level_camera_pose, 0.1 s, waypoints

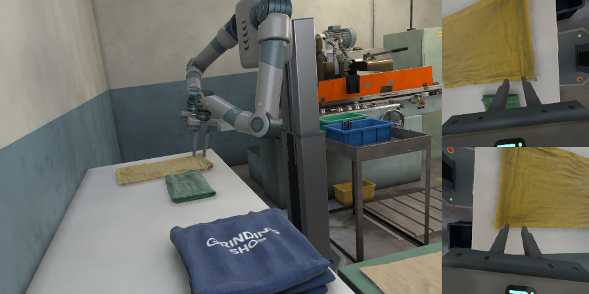R -203 389 1801, -18 97 -15, -96 -21 -21, 35. L -145 389 1547, -23 97 5, 95 21 23, 35. Base. Camera 1287, -3 23 97, 99 11 0
R449597700482597485404479479035 L464597637477597505595521523035 B500500500

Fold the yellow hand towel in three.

R432596695488598487404485478035 L447596632480598506596518523035
